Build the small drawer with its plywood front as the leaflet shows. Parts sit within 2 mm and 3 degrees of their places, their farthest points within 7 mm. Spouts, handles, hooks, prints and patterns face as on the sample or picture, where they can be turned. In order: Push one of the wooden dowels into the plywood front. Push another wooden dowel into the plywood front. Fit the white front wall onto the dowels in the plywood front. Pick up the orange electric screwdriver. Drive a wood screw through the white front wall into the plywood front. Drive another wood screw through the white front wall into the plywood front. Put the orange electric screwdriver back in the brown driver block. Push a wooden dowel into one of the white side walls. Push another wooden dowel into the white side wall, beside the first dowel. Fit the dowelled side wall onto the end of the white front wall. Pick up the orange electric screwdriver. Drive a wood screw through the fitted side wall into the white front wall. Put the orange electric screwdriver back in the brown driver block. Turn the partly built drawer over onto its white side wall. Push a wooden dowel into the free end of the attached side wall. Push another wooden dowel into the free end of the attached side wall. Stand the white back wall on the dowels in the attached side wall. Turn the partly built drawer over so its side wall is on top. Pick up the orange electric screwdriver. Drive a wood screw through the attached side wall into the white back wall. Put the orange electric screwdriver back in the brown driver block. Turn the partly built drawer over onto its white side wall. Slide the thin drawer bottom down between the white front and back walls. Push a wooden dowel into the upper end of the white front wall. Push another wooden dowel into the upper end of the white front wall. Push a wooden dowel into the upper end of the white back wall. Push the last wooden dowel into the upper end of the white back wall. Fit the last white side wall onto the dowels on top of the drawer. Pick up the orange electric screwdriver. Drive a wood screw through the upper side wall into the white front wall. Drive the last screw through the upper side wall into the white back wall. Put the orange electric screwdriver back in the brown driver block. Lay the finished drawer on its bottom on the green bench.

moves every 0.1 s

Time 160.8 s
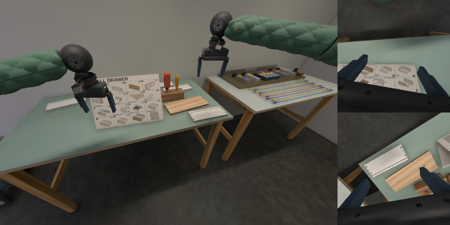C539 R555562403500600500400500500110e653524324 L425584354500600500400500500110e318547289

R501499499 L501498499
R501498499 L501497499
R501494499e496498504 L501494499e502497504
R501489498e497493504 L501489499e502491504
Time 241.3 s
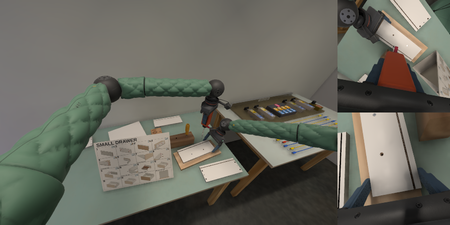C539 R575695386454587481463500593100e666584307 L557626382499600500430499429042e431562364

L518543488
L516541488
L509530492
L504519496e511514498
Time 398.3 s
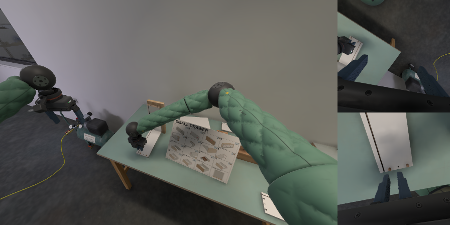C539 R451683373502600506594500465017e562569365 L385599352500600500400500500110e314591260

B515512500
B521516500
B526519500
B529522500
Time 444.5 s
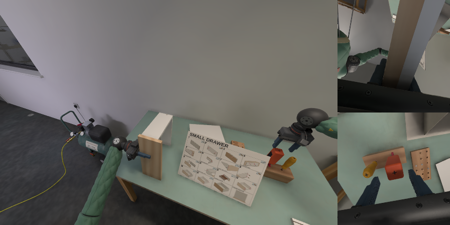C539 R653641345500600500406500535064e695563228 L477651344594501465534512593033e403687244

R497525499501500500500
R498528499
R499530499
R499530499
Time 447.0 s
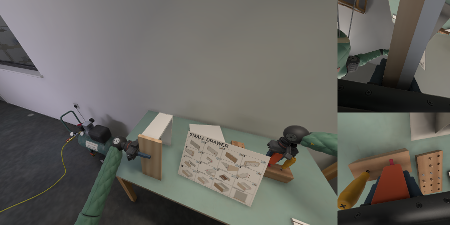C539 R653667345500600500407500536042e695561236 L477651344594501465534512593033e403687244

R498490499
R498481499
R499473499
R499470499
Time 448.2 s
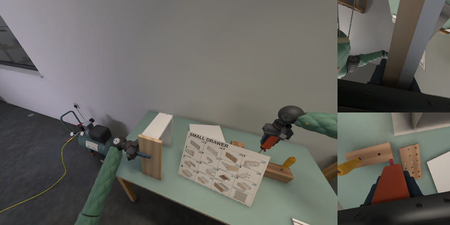C539 R642646360499600500407499536042e694558249 L477651344594500465534512593033e403687244

R466501544e487488565
R467499544e484489563
R470501538e483491556
R475501531e485495545
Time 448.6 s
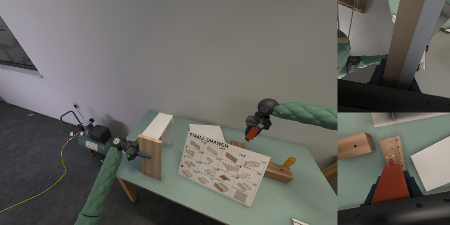C539 R629648378499600500407500535042e688553273 L477651343594500465534512593033e403687243

R484503519
R493506507
R498504500
hold
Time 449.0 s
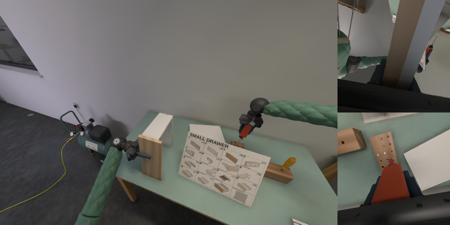C539 R625651383499600500407499536042e686554280 L477652343594500465534512593033e403687242

R498497499
R498497499500500499500
hold
R499497499
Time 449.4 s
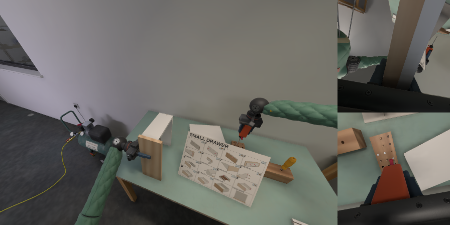C539 R624651383500600500407500536042e686554280 L477652343594500465534512593033e403687243

hold
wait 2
R500497499
hold
hold
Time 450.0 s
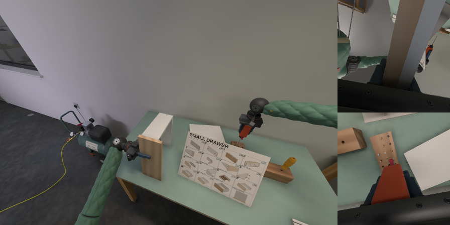C539 R625651383500600500407500536042e686554280 L477652343594500465534512593033e403687243

hold
hold
R499504499
R499511500
R499515500
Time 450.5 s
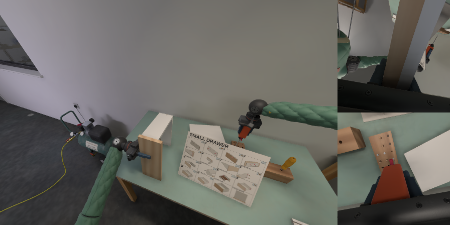C539 R625655384500600500407500536042e685554281 L477652343594500465534512593033e403687243

R499515499
R499510499500500500500
R499505499
R499502498
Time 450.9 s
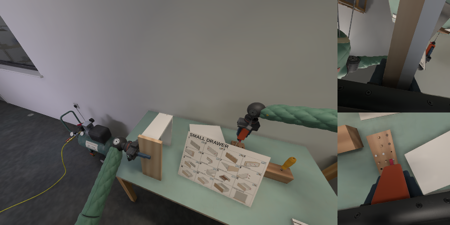C539 R625659384500600500407500535042e685556283 L477652343594500465534512593033e403687243

R499503497
hold
R500503498
hold
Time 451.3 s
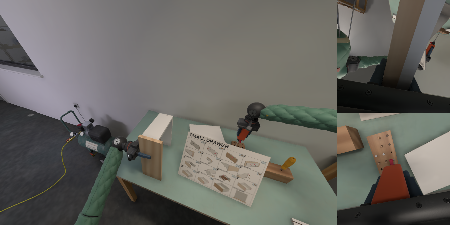C539 R625660384500600500407500535042e685556283 L477652343594500465534512593033e403687243

hold
hold
hold
R499492498
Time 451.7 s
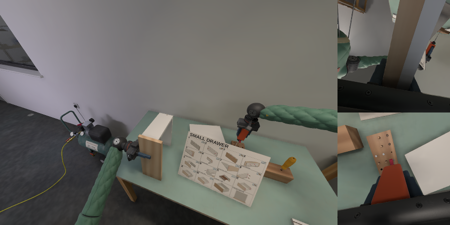C539 R625660384500600500406500535042e685556283 L477652343594500465534512593033e403687243

R499483498
R499474499e500492499
R497469499e499490501
R491465501500498500500
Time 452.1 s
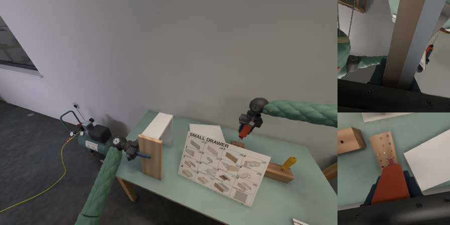C539 R624649384500600500406500535042e685552281 L477650343594500465534512593033e403687243

R484462502499497500500
R477459504499495500500
R471454506499494500500
R468450506499494500500e491484519
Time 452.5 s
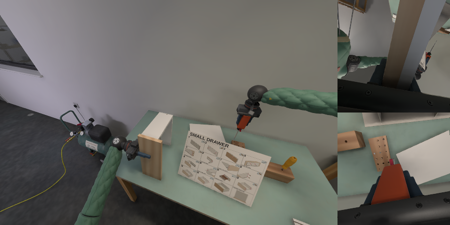C539 R616634386500600499404500529042e684548284 L477650343594500465534512593033e403687243

R468451506499494501500e489482521
R467449506499493501500e488482522
R468451506499493500500e487483523
R467450506499493500500e485483525
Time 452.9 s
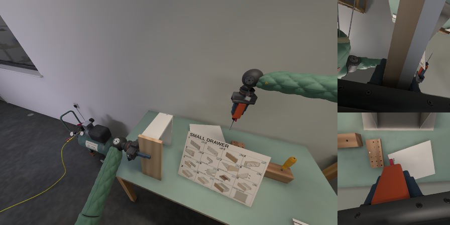C539 R601613389499600497402500519042e680542291 L477651343594500465534512593033e403687243

R468451506499494501500e484481524
R467451506499494501500e483480524
R465452507500493500500e481480526
R460458507500493500500e477481530
